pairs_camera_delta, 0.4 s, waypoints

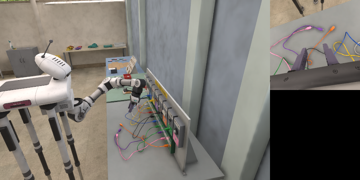R -40 146 1251, -35 87 36, -9 -41 91, 43. Base. Camera 879, -4 -91 -42

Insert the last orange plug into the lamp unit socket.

position x=-35 y=+26 z=+58 rotation rx=+3.1 ry=+22.7 rz=+19.7
